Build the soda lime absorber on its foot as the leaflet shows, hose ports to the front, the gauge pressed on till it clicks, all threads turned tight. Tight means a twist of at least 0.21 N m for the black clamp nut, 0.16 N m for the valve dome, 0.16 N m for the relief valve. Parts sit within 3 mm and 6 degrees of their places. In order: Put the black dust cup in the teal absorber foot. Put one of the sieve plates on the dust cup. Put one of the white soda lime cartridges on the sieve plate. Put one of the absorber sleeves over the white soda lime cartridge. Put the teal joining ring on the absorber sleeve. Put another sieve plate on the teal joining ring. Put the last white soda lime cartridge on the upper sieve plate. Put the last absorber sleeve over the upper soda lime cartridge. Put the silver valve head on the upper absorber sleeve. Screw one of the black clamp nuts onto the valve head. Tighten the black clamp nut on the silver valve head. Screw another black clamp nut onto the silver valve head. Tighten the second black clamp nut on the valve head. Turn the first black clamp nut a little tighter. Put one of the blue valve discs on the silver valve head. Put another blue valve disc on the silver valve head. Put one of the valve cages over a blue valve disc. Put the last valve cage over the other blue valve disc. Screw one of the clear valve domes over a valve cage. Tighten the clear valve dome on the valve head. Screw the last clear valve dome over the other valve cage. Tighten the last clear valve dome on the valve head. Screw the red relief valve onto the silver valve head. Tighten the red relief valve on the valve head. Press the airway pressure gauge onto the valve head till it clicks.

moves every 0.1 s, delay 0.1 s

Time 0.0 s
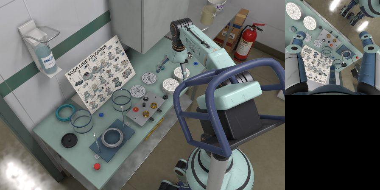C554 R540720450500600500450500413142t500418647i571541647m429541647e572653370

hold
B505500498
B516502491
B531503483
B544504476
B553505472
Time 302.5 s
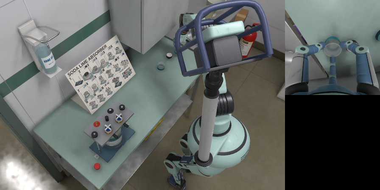C554 R565799575494600505401495484042t500471646i526515646m476515646e575694495

R485485455500486499500
R483486452500484499500
R481487450500482498500m519487491
R479487451499481498500
R476486452499479499500
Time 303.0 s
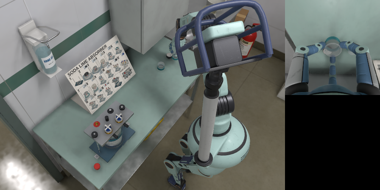C554 R556792550496600505410498456042t500471646i526515646m476514646e570676477

R475485454499478499500
R473484456499476498500
R471483457499473498500
R469482457499471498500
R469481457499471499500
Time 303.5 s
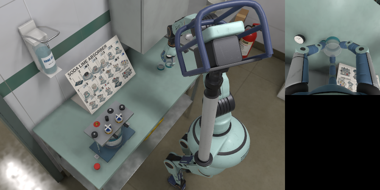C554 R541783525497600503439501420042t500471646i526515646m476514646e566665459

R470482458498471499500
R471483457498471499500
R471483457498471499500
R472483456498470499500
R472484455498471499500
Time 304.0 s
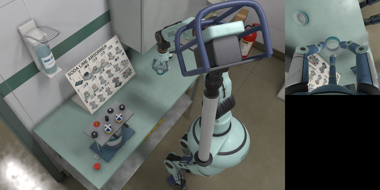C554 R525774501499600500491500400042t500471646i526515646m476514646e567659444

R473485455498472500500i479490492m519487491
R473485453498471500500
R473484454498471500500
R472483454498471500500
R472483455498472500500
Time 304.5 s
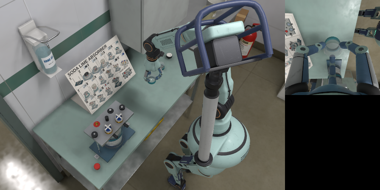C554 R510765475501600499544499410042t500471646i525515646m475514646e570656435

R472483455497472500500
R471483455497473500500
R471483455497474500500
R471483455497476500500i481489491
R471484455498478501500
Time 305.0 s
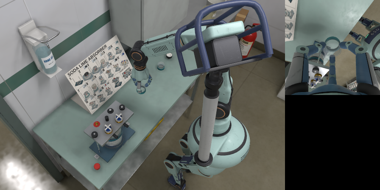C554 R496756451503600497582496444042t500471646i525515646m475514646e568656431

R470484455498480501500
R471485455498483500500
R471487454498486500500
R472489455498488501500
R474490457498489501500
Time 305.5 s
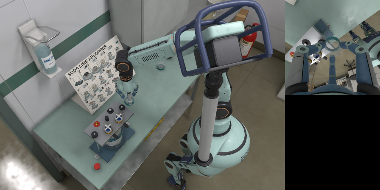C554 R480748426504600496596495474042t500471646i525515646m475514646e558659428

R478494464498493500500
R482498470498497500500
R487503479
R492506487
R496504493
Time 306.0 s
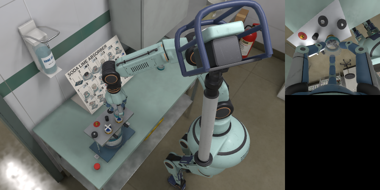C554 R470746410505600495598495483042t500471646i525515646m475514646e550662424

hold
hold
R500500501
hold
hold
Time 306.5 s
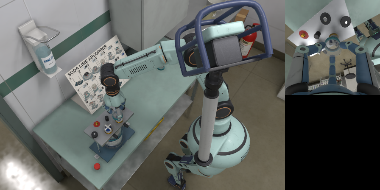C554 R469747409504600494598495483042t500471646i525515646m475514646e549663424

R501501501
R503501502
R504502502t500517493i481488491m520489491
R503504501
R501505500
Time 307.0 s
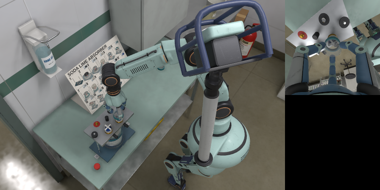C554 R471748410504600494598495483042t500471646i526515646m476514646e550662424

R500506500
R500506500
R500505500
R500505500
R500506500
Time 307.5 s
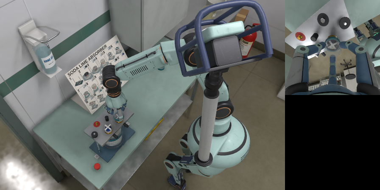C554 R471751409504600494598495483042t500471646i526515646m476514646e549663424

R500506500
R500505500
R500505500
R500506500
R500505500
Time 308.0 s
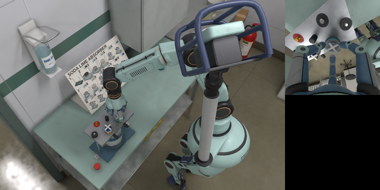C554 R471754410504600494598495483042t500471646i526515646m476514646e548663424

R500504500
R500503500
R500502501
R500500501t500516494i480488491m520487491
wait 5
Rt500509497i489493496m512492496
Rt500501500i499499500m501499500
R500500501t500498500i502501500m499501500
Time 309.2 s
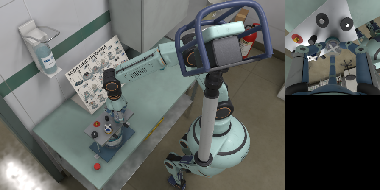C554 R471755409504600494598495483043t500471646i526515646m475515647e548663424

R500500501501499500500t500496500i503502500m497502500
R500499501503497502500t500492500i507504500m492505499
R501499501505495504500t500504500i497498500m501499499
R502499500504496503500t500504500i497498500m501499499
R500499500502499502500t500505500m500499500
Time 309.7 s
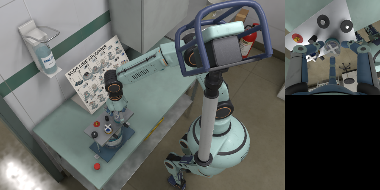C554 R471755410500600500599499488048t500469647i527516646m471517647e550662423

Rt500499500i496498500m499501500
R500500500500500500500i496498500
Rt500499500i496497500
Rt500508498i492495497m509495497
Rt500522492i477486488m526485489
Rt500532484i464479474m538478477
